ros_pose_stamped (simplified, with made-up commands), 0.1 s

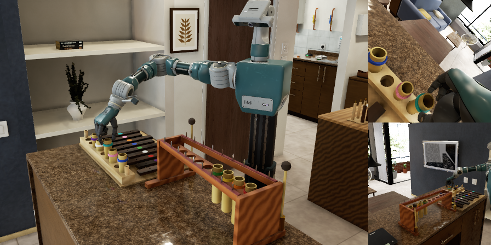R 456 -507 120, 0 0 -100, 97 -25 0, 27, tips 15 17 124, 15 76 126, 6 43 74, -9 40 66, -22 39 60. Base. Camera 1519 431 663, -83 -45 -32, -48 88 1
pose: {position: {x: 0.4561, y: -0.5071, z: 0.1204}, orientation: {x: 0.790, y: 0.613, z: -0.001, w: 0.000}}
gripper: {position: 0.0272}
thumb: {thumb_x: 0.0151, thumb_y: 0.0174, thumb_z: 0.1242}
index: {index_x: 0.0151, index_y: 0.0759, index_z: 0.1256}
middle: {middle_x: 0.0060, middle_y: 0.0435, middle_z: 0.0742}
ring: {ring_x: -0.0095, ring_y: 0.0401, ring_z: 0.0659}
little: {little_x: -0.0216, little_y: 0.0391, little_z: 0.0596}
base: {forward: 0.0000, left: 0.0000, turn_left: 0.000}

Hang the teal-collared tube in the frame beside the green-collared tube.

pose: {position: {x: 0.4560, y: -0.5072, z: 0.1207}, orientation: {x: 0.790, y: 0.613, z: 0.000, w: 0.001}}
gripper: {position: 0.0246}
thumb: {thumb_x: 0.0151, thumb_y: 0.0204, thumb_z: 0.1242}
index: {index_x: 0.0152, index_y: 0.0729, index_z: 0.1256}
middle: {middle_x: 0.0058, middle_y: 0.0437, middle_z: 0.0736}
ring: {ring_x: -0.0095, ring_y: 0.0402, ring_z: 0.0659}
little: {little_x: -0.0206, little_y: 0.0393, little_z: 0.0598}
